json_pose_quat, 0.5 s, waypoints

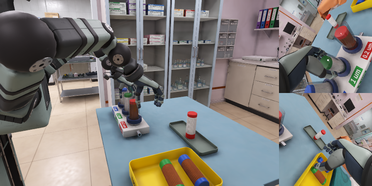R 475 -269 221, 1 0 -100, 100 -3 1, 53, tips 13 6 105, 17 72 105, 3 72 106, -10 73 102. L 502 36 149, -1 1 -100, -92 38 1, 60, tips 13 -3 105, 18 -75 105, 3 -76 105, -11 -75 102. Base. Camera 239 -758 438, 37 88 -31, 92 -39 -1
{"right": {"position": [0.475, -0.269, 0.221], "rotation": [0.003, 0.716, 0.698, 0.002], "gripper": 0.053, "thumb": [0.013, 0.006, 0.105], "index": [0.017, 0.072, 0.105], "middle": [0.003, 0.072, 0.106], "ring": [-0.010, 0.073, 0.102]}, "left": {"position": [0.502, 0.036, 0.149], "rotation": [0.000, 0.555, -0.832, -0.006], "gripper": 0.060, "thumb": [0.013, -0.003, 0.105], "index": [0.018, -0.075, 0.105], "middle": [0.003, -0.076, 0.105], "ring": [-0.011, -0.075, 0.102]}, "base": [0.000, 0.000, 0.000]}

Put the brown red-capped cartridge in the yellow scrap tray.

{"right": {"gripper": 0.054, "ring": [-0.010, 0.072, 0.102]}, "left": {"position": [0.503, 0.033, 0.195], "rotation": [0.000, 0.549, -0.836, -0.007], "gripper": 0.068, "thumb": [0.013, 0.001, 0.105], "index": [0.018, -0.080, 0.105], "middle": [0.003, -0.080, 0.105], "ring": [-0.011, -0.080, 0.102]}}
